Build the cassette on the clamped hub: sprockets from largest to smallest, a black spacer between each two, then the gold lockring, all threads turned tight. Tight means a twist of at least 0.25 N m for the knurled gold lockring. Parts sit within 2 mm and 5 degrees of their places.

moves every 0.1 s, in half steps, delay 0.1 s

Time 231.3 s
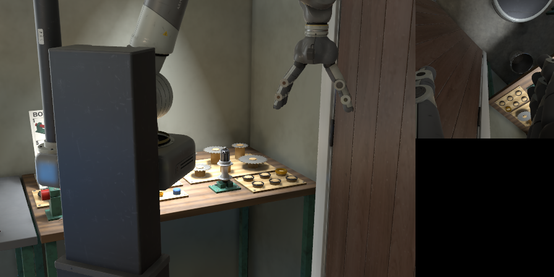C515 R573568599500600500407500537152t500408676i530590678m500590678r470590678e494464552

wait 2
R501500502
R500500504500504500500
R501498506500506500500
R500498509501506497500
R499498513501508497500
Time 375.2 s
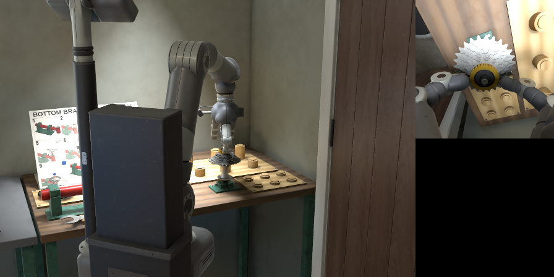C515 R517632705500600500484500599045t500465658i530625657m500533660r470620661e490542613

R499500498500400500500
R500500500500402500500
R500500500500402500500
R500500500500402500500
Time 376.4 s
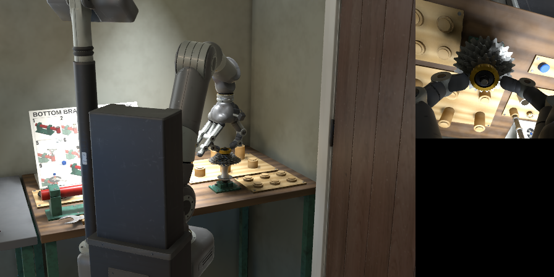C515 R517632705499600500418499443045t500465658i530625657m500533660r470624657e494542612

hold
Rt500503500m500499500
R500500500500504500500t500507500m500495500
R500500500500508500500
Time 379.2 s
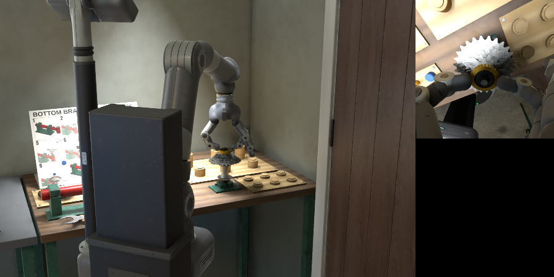C515 R517632705501600500599499484036t500469658i530599675m500528659r470596676e486541614

R503502497500598500500
R501502497500598500500
R501502497500596500500
R501502497500596500500
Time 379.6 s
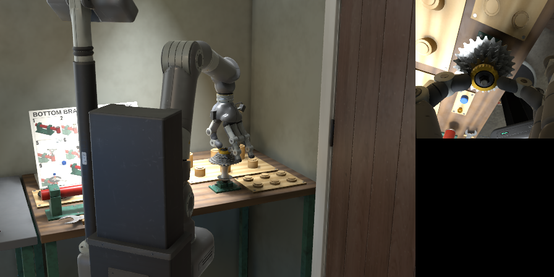C515 R517632705500600500561500421036t500469658i530599675m500528659r470596676e485541614

R501502497498598501500
R501502497498598501500
R499502498500596500500
R499502498500584500500
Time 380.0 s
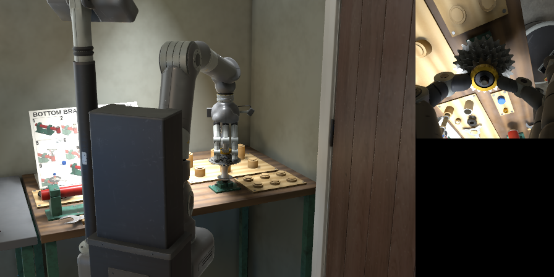C515 R517633705500600500500500400036t500469658i530599675m500528659r470596676e483542615

R499502498500566500500
R499502498500540500500
R500502500498516501500
hold
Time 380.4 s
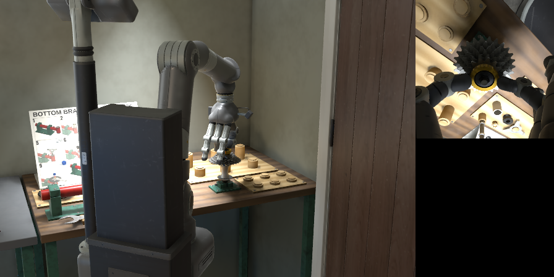C515 R517633705500600500451500413036t500469658i530599675m500528659r470596676e482541615

hold
Rm500491497r500499501
R499500498500498500500t500503499m500496499r500499500
R499500498500496500500t500499500m500500501r500500499
R499502498500486500500t500498500m500502500r500501500
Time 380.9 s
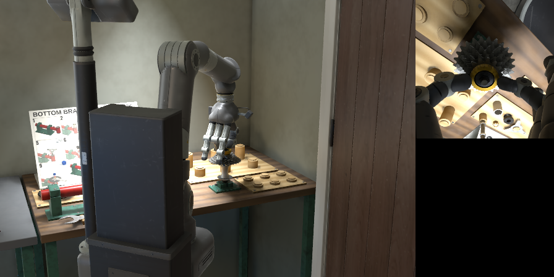C515 R517633705500600499451499413036t500469658i530599675m500528659r470595676e482542616

R500502500500472500500t500497500m500504500r500501500
R500500500500442500500t500497500
R500500500500414500500
R502498499500404500500i500507496r500508496
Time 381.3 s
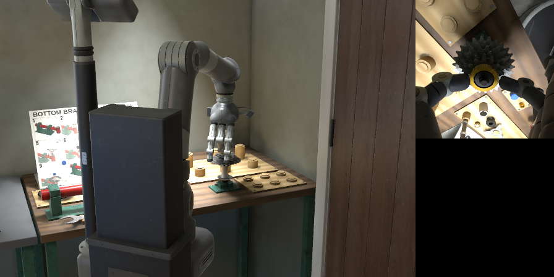C515 R517633705500600499482499402042t500466658i530599675m500532660r470596676e483542615

R502500499500402500500i500514491m500501500r500517491
R500500500501402502500i500515490r500519488
R501500502501402502500i500515490r500516489
R501500502500402500500i500513490r500513490
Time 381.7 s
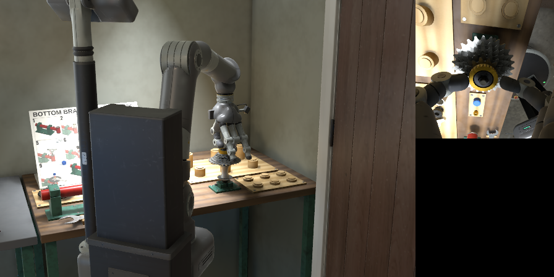C515 R517633705500600500554500416044t500465658i530613666m500532660r470613666e484542615

R500500500500402500500r500509493
R500500500500402500500i500505495
R500498500500402500500r500502498
R500500500500404500500
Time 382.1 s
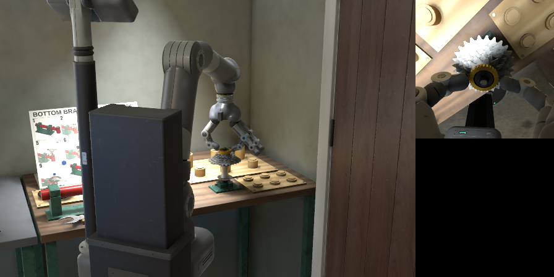C515 R517633705501600500597499476044t500465658i530623658m500533660r470623658e486541614

R500500500500404500500i500501499r500501499
R500500500500402500500
R500500500501402502500
R500500500500402500500
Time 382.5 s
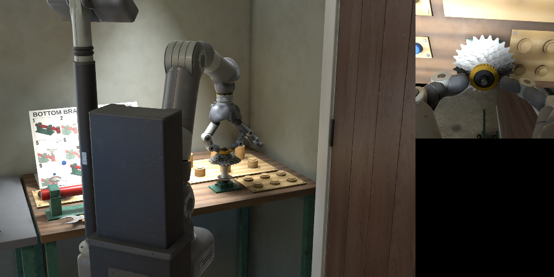C515 R517633705501600500587499549044t500465658i530624657m500533660r470624657e487541614

R500500500500402500500
R498500501500404500500
R500500500500404500500e514502498
R500500500500402500500
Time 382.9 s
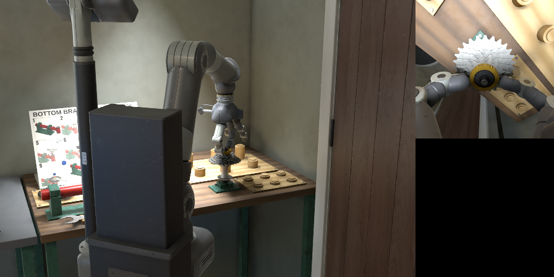C515 R517633705500600501530499595044t500465658i530624657m500533660r470624657e488541613

R500500500500402500500
R498500501500402500500
R500500500500402500500
R502498499500404500500
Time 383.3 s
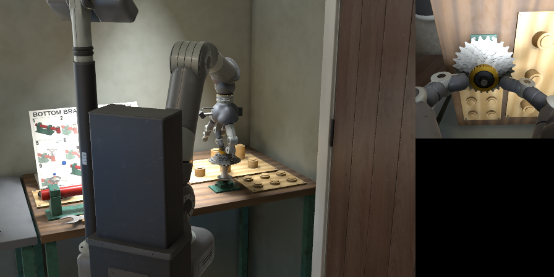C515 R517633706500600501457499590044t500465658i530624657m500533660r470625657e491542612

R499498498500404500500
R499500498499402498500
R500500500499402498500
R500500500500402500500
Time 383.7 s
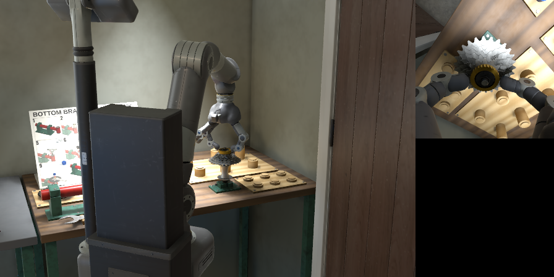C515 R517633705500600500407500536044t500465658i530624657m500533660r470624657e492542612

R500500500500404500500
R500500500500404500500
R500500500500414500500
R500500500500434500500
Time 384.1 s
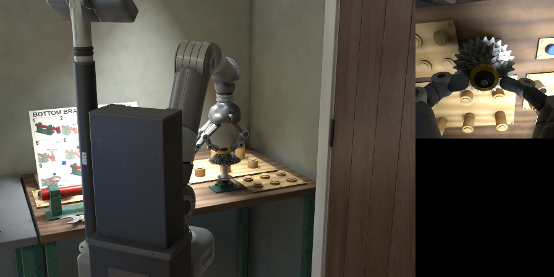C515 R516633705500600500407500464044t500465658i530624657m500533660r470625657e494542611

R502500499500460500500
R500500500500484500500
hold
hold
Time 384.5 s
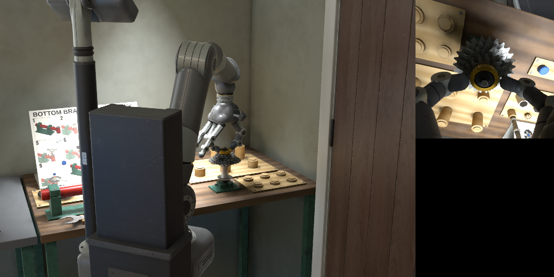C515 R517633705500600500419500442044t500465658i530624657m500533660r470624657e495542611

R500500500500504500500t500507500m500495500
R500500500500508500500
R500500500500522500500
R500500500498538501500t500499500m500500501
R497500499498564501500t500502499i500499502m500496499r500498502
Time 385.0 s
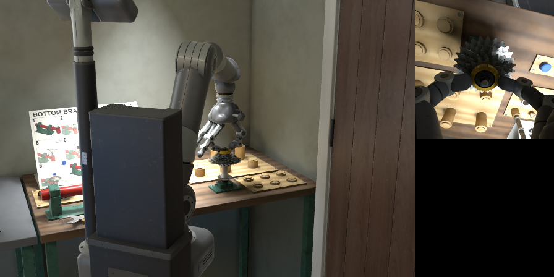C515 R517633705500600500414500449037t500469658i530624657m500529660r470624657e494542611

R498502501500586500500t500504498i500496504m500492497r500493506
R500502500500594500500t500505498i500493506r500493506
R500502500500596500500t500506497i500492506m500492497r500492506
R500502500500598500500t500507497i500492506m500490496r500492506
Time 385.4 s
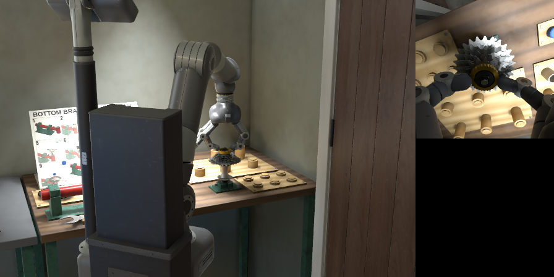C515 R517633705499600500400499506037t500468658i530621660m500529660r470619661e493542612

R500502500500596500500t500508497i500492506m500489496r500492506
R500500500500596500500i500492505r500492505
R500502500500596500500i500492505r500492505
R500502500500596500500i500492505r500492505
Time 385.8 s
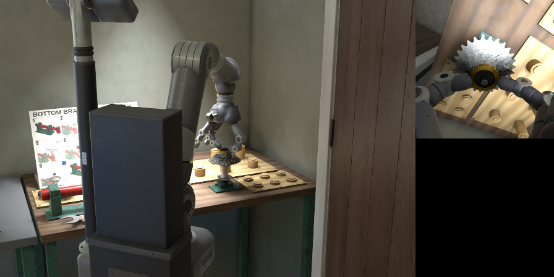C515 R517633705499600500424500565037t500468658i530612667m500529660r470611668e491542613

R500502500500596500500i500492505r500492505
R500502500500596500500i500492505r500493504
R500502500500598500500i500493504
R500502500500598500500
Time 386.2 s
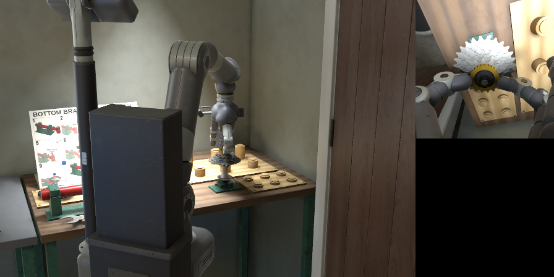C515 R517633705500600500497500600037t500468658i530601674m500529660r470600674e490542613

R502502499500596500500
R502502499500596500500
R502502499500598500500
R502502499500598500500
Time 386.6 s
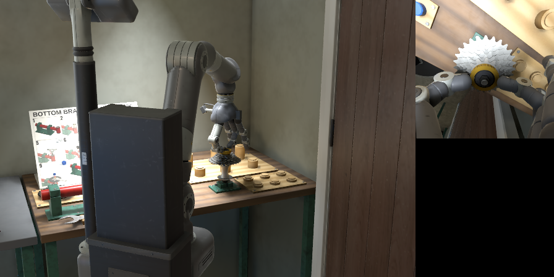C515 R517633705500600501565500576037t500468658i530597676m500529660r470599675e488542613

R502502499499596498500
R502502499500596500500
R502502499500596500500
R502502499500596500500
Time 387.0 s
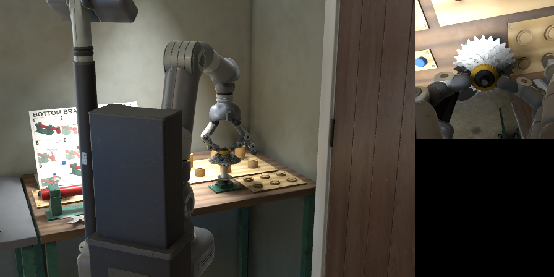C515 R517633705500600500599500511037t500468658i530597676m500529660r470598675e486541614

R502502499500596500500
R502502499500598500500
R502502499500598500500
R502502499500596500500
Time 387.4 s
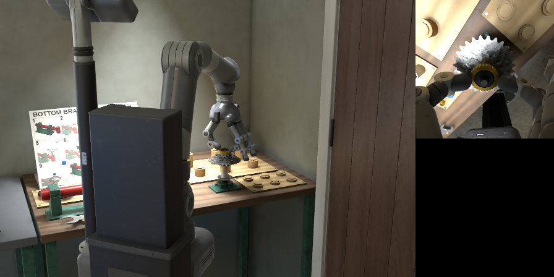C515 R517633705500600500581500441037t500468658i530597676m500529660r470598675e485542614

R501502497500596500500
R501502497498596501500
R500502500498596501500e502500504
R500502500500596500500
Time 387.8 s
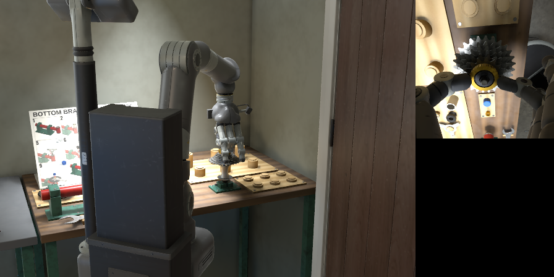C515 R517633705500600500520500402037t500468659i530597676m500528660r470598675e483542615

R501502497500586500500
R500502500500566500500
R500502500500540500500
R502502499500516500500
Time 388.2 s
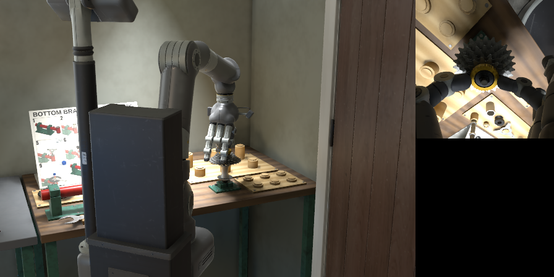C515 R517633705500600500458500409037t500468658i530597676m500529660r470598675e483541615

hold
hold
R500500500500500500500
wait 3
R500502500500498500500t500506497m500491497r500499500
R502502499500494500500t500502499m500497499
